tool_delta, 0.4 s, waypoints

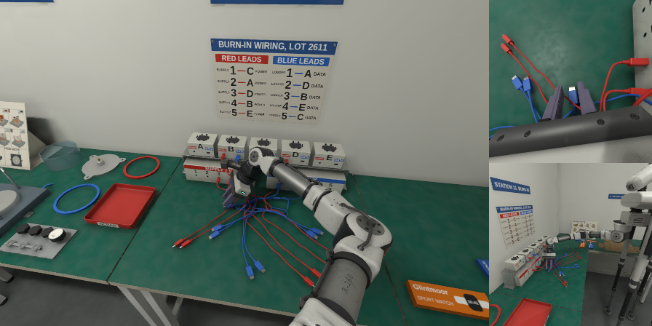R -69 612 547, -55 83 -6, -11 -1 99, 26. Base. Head 7 39. Camera 657, 0 63 78, 100 0 0

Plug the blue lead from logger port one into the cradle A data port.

R498500523497489506498 B500500500
